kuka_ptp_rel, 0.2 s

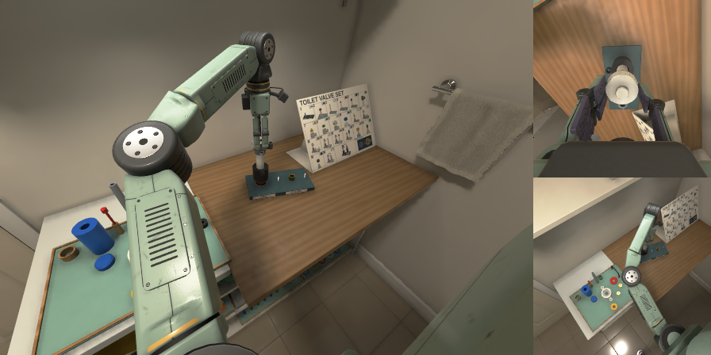R joints 0 110 80 61 77 108 47, 737 -330 1018, 0 0 -100, 93 -37 0, 49. Torso joints 603. Base. Camera 228 -44 1342, 65 -40 -64, -52 -85 0

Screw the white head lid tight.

PTP_REL {A1 0.24, A2 -0.70, A3 -1.10, A4 -0.20, A5 1.09, A6 0.76, A7 23.38}
GRIP(45.5)
